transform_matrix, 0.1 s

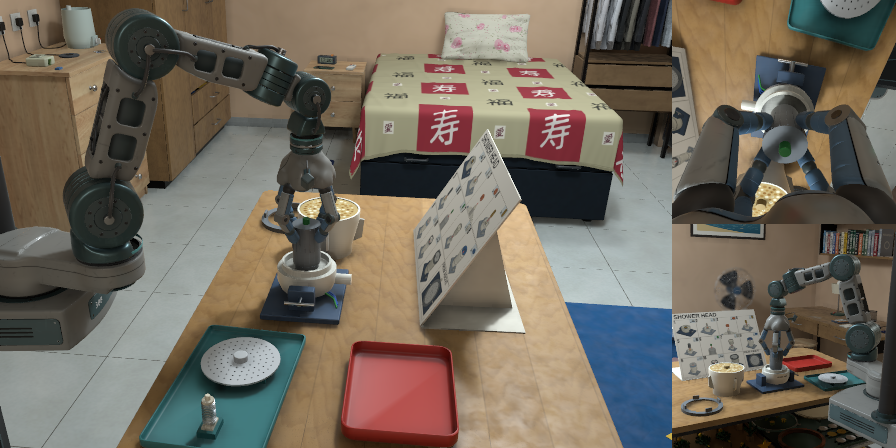R 547 97 148, 0 0 -100, -72 69 0, 47, tips 0 -32 156, 34 0 157, 0 34 157, -32 0 157. Base. Camera 553 -1037 675, 4 91 -41, 100 -4 1
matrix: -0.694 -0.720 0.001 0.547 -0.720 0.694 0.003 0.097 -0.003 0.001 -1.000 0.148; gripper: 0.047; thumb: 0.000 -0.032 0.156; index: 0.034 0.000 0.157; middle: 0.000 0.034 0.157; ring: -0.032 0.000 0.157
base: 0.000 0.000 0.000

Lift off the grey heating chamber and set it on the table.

matrix: -0.698 -0.716 0.000 0.546 -0.716 0.698 0.003 0.098 -0.002 0.002 -1.000 0.151; gripper: 0.032; thumb: 0.000 -0.019 0.151; index: 0.011 0.000 0.148; middle: 0.000 0.012 0.147; ring: -0.009 0.000 0.147
